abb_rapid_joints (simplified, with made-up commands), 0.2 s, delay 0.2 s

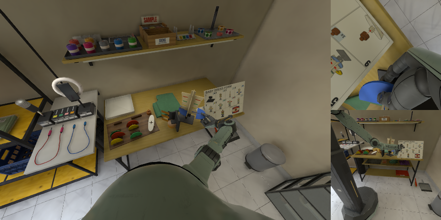R joints 56 39 43 53 -78 91, 641 -435 913, 91 41 -2, -3 3 -100, 0, tips 20 44 148, 30 61 149, 8 62 148, -13 52 67. Torso joints 702. Base. Head -10 49. Camera 107 -14 1679, 64 -11 -76, -17 -99 0
MoveAbsJ [56.0,39.3,42.6,52.8,-78.4,91.5], v10, fine, tool0;
g_MoveTo 0.0;
Set_thumb [19.9,43.8,147.5];
Set_index [29.8,61.0,149.2];
Set_middle [7.6,62.1,148.5];
Set_ring [-13.4,51.6,66.7];
Set_torso [701.6];
Set_base [0.0,0.0,0.0];
Set_head [-9.9,49.2];

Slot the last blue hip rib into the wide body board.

MoveAbsJ [56.4,39.6,42.0,52.9,-78.3,91.1], v20, fine, tool0;
Set_thumb [21.4,66.1,138.4];
Set_index [27.2,47.8,143.3];
Set_middle [6.6,53.5,144.2];
Set_ring [-13.4,51.7,66.7];
Set_base [-0.2,0.0,-0.1];
